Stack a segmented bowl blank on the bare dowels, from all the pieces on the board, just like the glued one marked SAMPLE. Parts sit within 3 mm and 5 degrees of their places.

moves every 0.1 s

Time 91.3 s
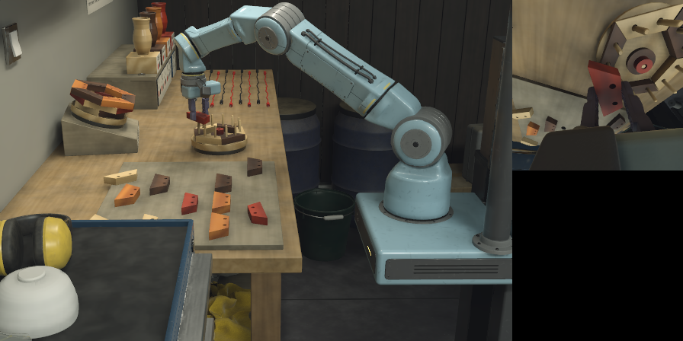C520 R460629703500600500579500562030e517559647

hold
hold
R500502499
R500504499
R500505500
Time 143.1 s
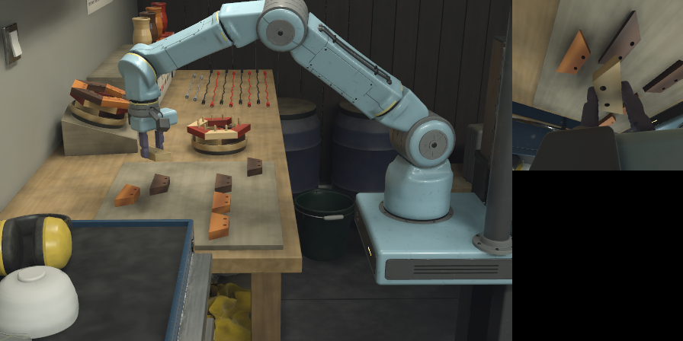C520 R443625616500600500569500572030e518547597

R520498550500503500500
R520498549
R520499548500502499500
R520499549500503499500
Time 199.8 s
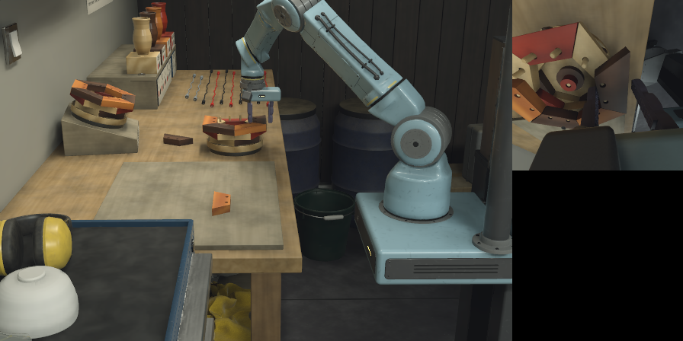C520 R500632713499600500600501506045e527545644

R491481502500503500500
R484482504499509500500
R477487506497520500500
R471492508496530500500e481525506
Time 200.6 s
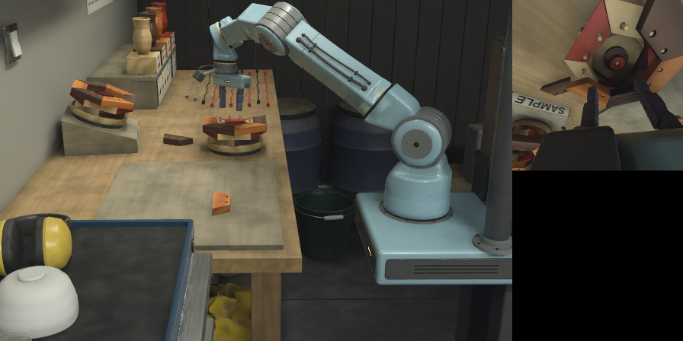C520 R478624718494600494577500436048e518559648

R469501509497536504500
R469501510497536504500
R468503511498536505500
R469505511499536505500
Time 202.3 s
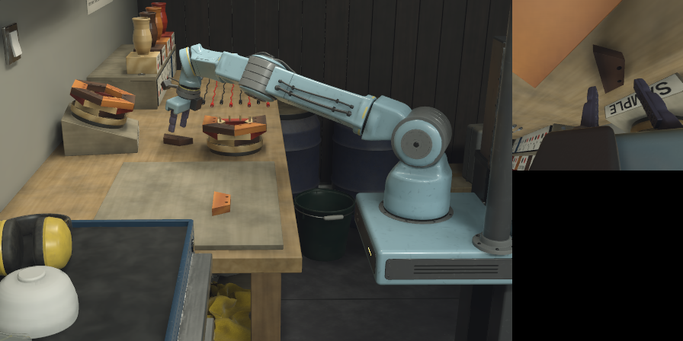C520 R448641728477597512454500411048e507590655

R499508499
R498512499
R497513500
R497514501
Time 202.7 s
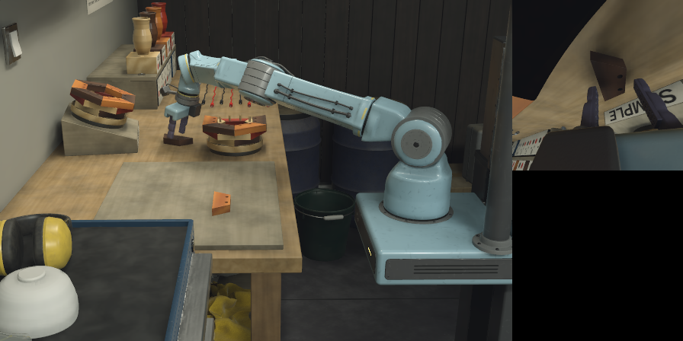C520 R447646727477597512454500411048e507593655

R497513501
R497510500
R498507500500500501460
R499504500500500501460
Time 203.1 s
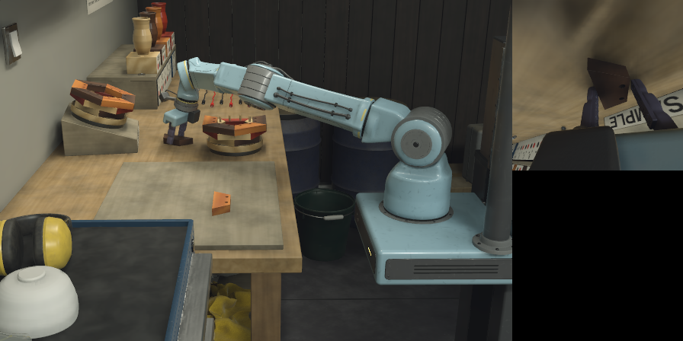C520 R446651728477596512454500411039e506596656

R499503501500500500460
R499502501500500500490
R500502500500500500490
R500502500500500499490
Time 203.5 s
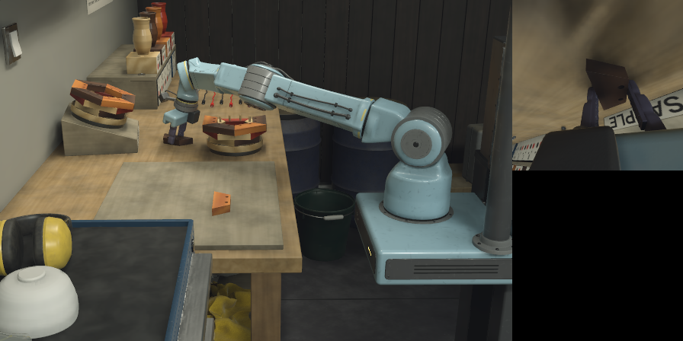C520 R446651728477596512454500411037e507596656

hold
hold
hold
R500495500
R500486500
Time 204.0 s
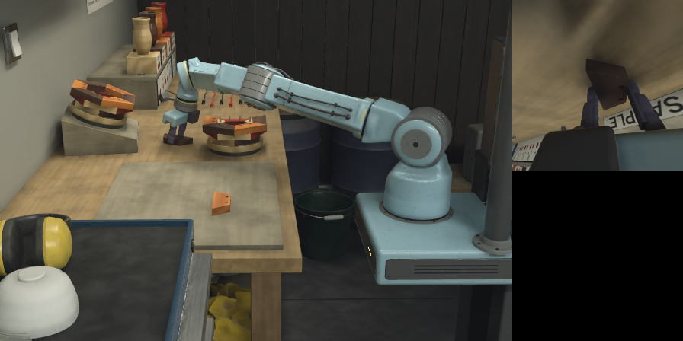C520 R446650728477597512454500411037e507596657

R500470501
R501460501500499500500
R503461500500494501500
R505467500500487500500
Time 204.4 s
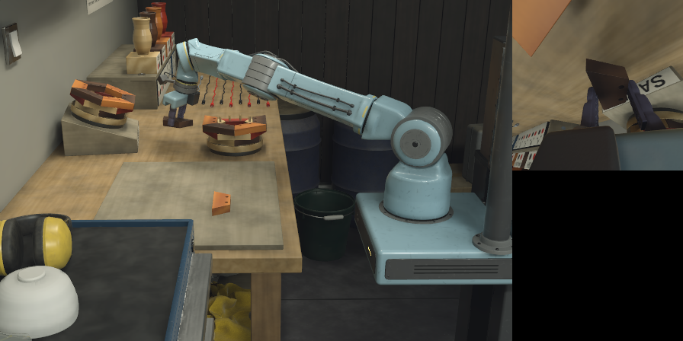C520 R446636728476596511458500409037e509589658

R508476500500484500500e506489507
R510482501500483500500e505490504
R513486500500482500500
R517488502499482500500
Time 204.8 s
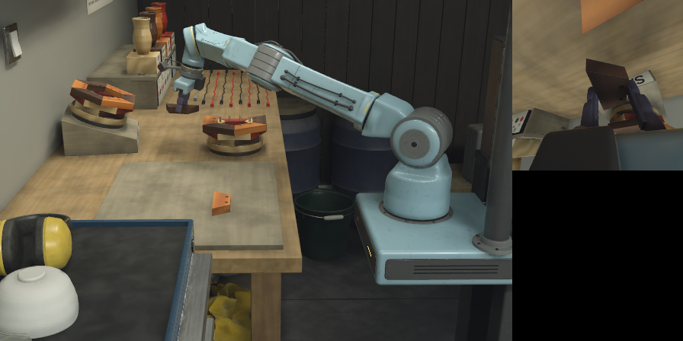C520 R450627728474597505482501402037e512583660

R519493502499482500500
R519495502500482500500
R520497502500482500500
R520498502500483500500
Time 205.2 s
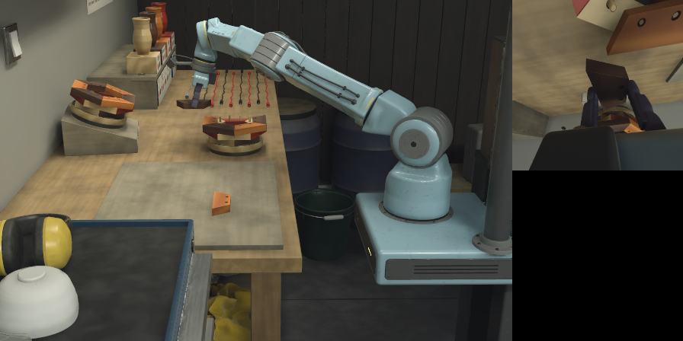C520 R459624729474596498510500400037e515577661

R520500502500482500500
R520500502500482500500
R520502503500483499500
R520502503500483500500
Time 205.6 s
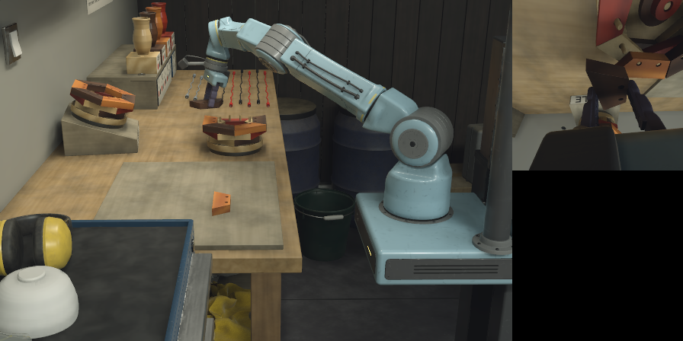C520 R467624730475596492533501406037e518573662

R520504502500486500500
R520505502500489500500
R514506501500493499500
R508508501
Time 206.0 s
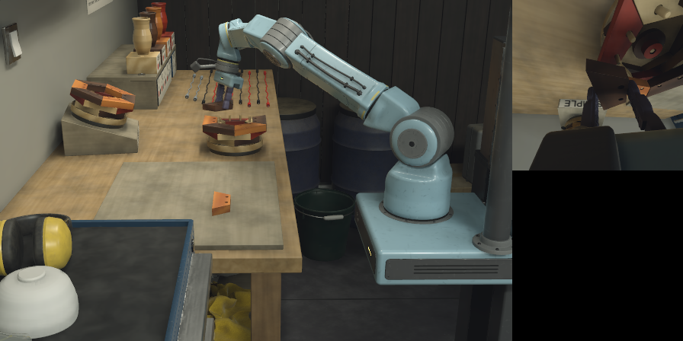C520 R476626731477597487552501414037e521570663

hold
hold
R500500500
hold
hold
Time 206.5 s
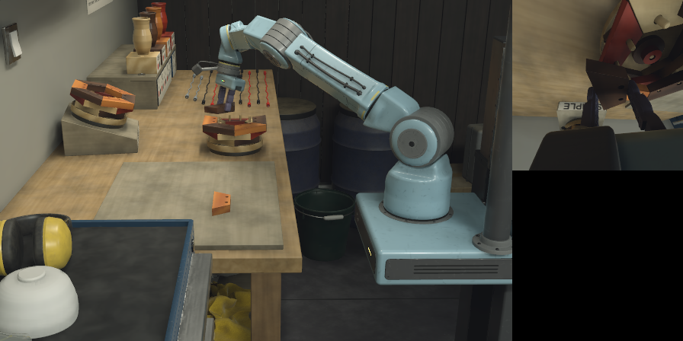C520 R476628732478597487552500414037e520570664

R501502499
R501504499499500500500e498503498
R501505498e497503499
R500506499e498502499
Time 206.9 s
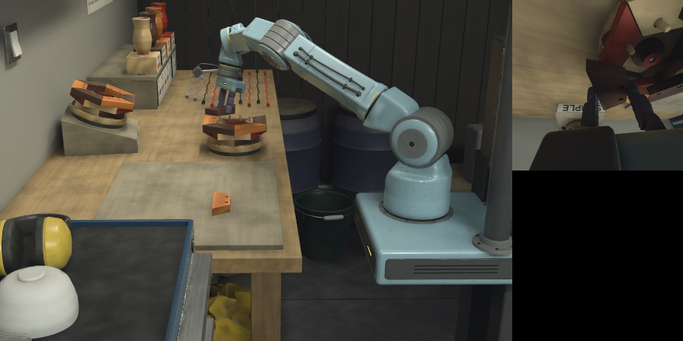C520 R477630731478597486552500414037e520571663

R500505499e498502499
R500505500
R500505500
R500505500
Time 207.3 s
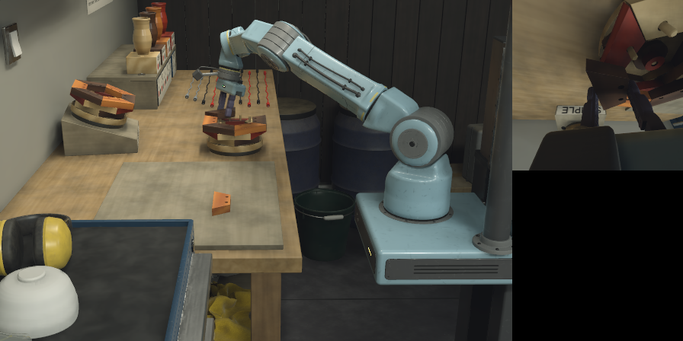C520 R477632731478597486552500414037e519572663

R500506500
R500506500
R500505500
hold
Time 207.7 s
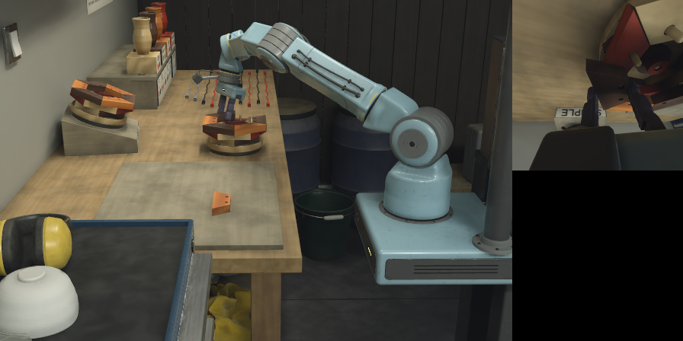C520 R477634731478597486552500414037e519573663

hold
hold
R500500500500500500510
R500500500500500500508
hold
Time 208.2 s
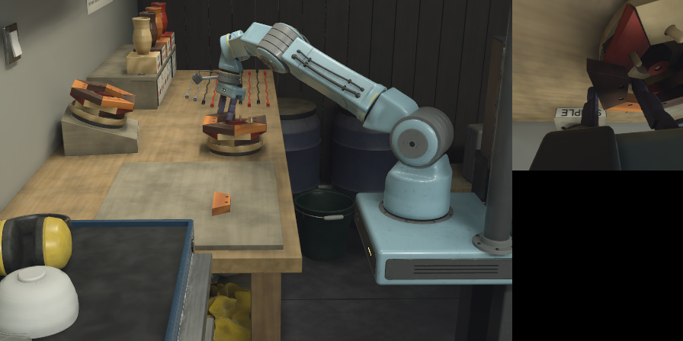C520 R477634731478597486552500414046e518573663

hold
hold
hold
R500493501
R499487501500500500503
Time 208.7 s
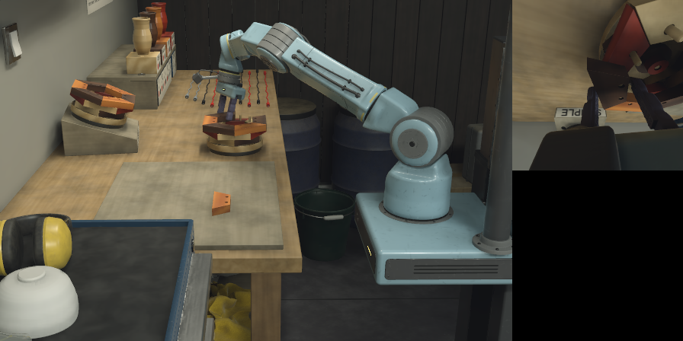C520 R477633731478597486552500414045e519573663

R500484493
R500484482500499500500
R499487467501496500500
R500492455501493499500
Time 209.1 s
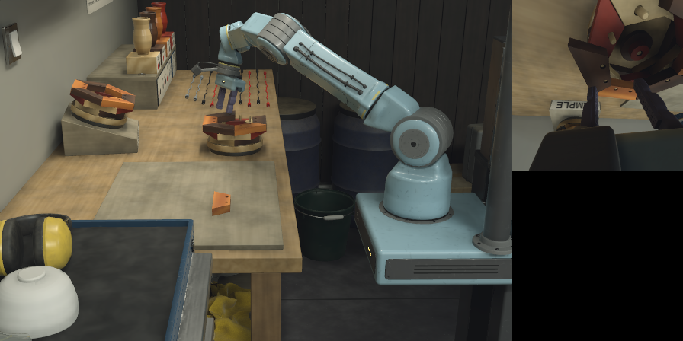C520 R477627724478597486554500416048e518565655

R500494447501491498500
R501496447502489497500
R501498448502487496500e498478456
R501498447502486497500e500480457
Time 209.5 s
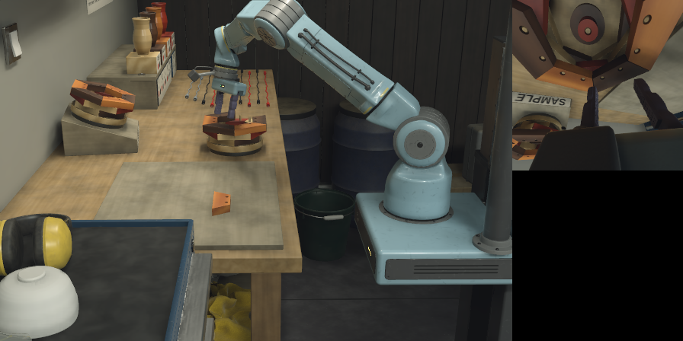C520 R477625701484598486567500425048e517553636

R501498446502486497500e503480457
R501499448502487497500
R501500448502487497500
R501500448503487497500
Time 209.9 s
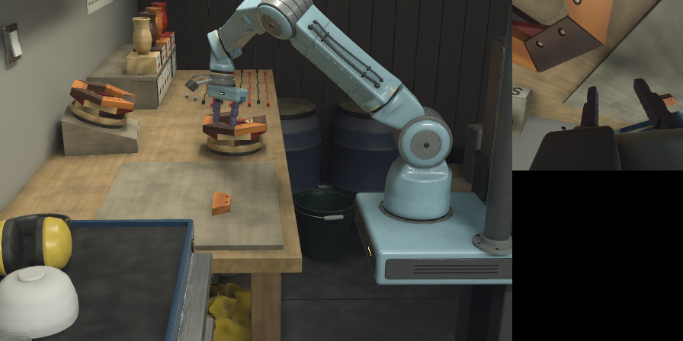C520 R478625678490599487580500440048e520545618

R501499446503486498500
R501500447503487498500
R501500448503487498500
R500501448503487498500e513491464
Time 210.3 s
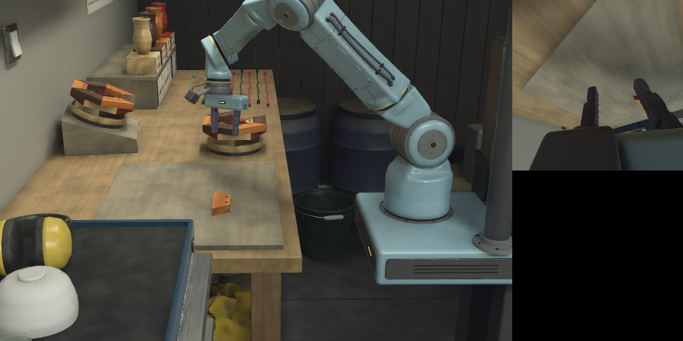C520 R478625655495599490591501458048e526538602

R500502448502487498500e513493465
R501503448503487499500
R501503448503487499500
R500504449503487499500
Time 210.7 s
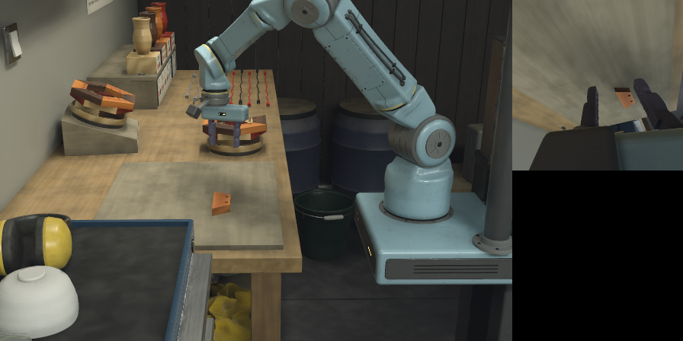C520 R478626632498600494597500476048e533535587

R500507449503487499500
R501508449503487499500
R500511450503489500500
R500515453502491500500
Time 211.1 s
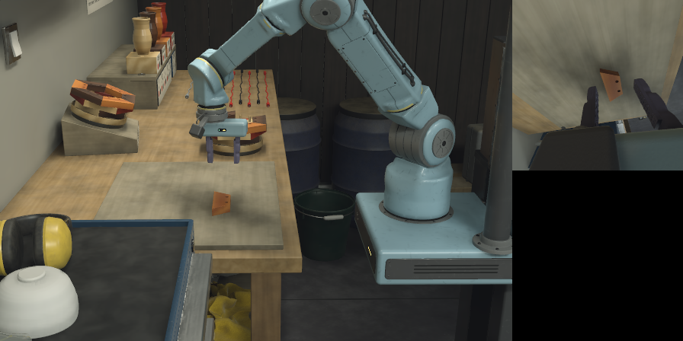C520 R479629610500600499600500495048e539534575

R500519462501494500500e502510475
R500520474501497500500e498512480
R500517484
R500511494
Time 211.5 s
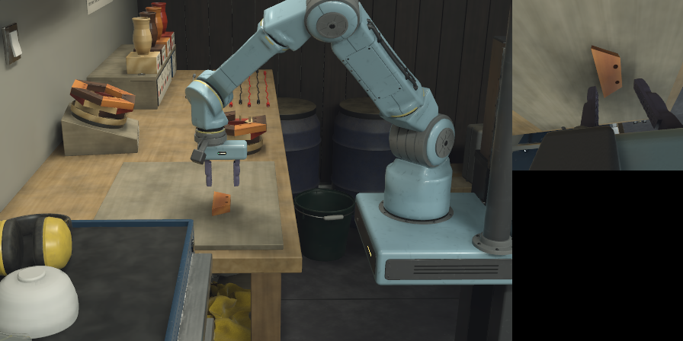C520 R479637597500600500600500501048e539539567

R500506499
hold
hold
hold
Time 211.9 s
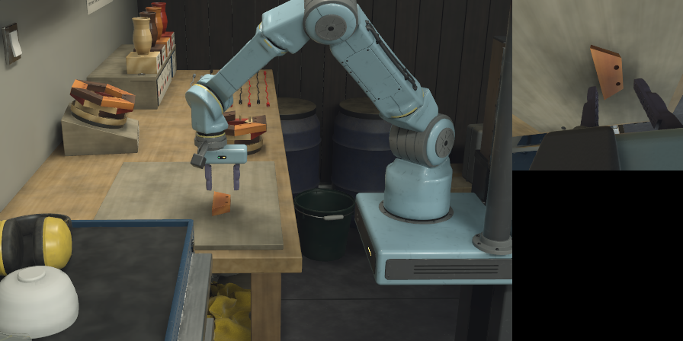C520 R479639597500600500600500501048e538539567

R500504500
R500508501
R500511501
R500513501
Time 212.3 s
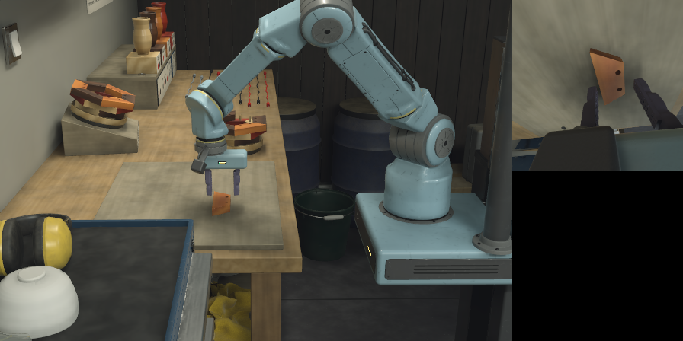C520 R479642597500600500600500501048e536541566

R500513501
R500512501
R501510500
R502508499500499500460
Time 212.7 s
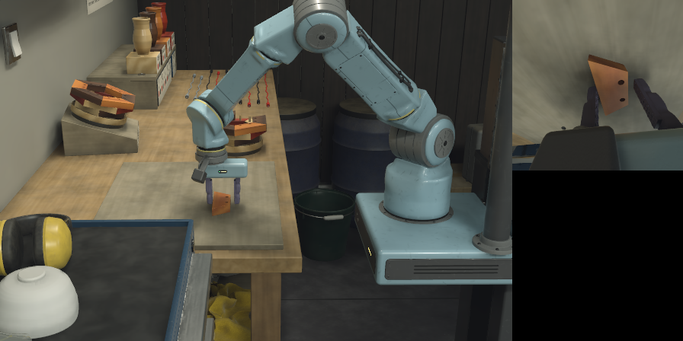C520 R479648597500600500600500501048e534543566

R501505500500500500460
R501502500500500500460
R500501500500500500462
hold
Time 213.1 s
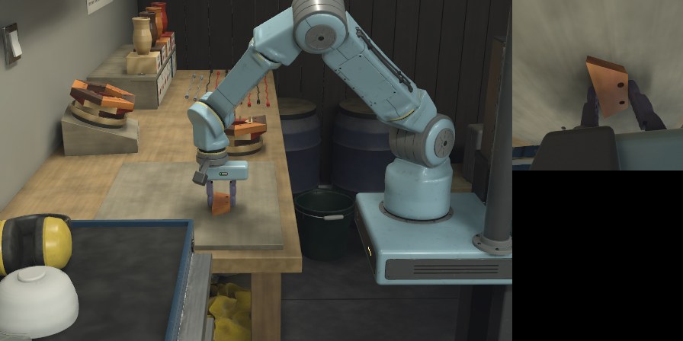C520 R479648597500600500600500501037e533544566

hold
hold
hold
R500493500
R500484501
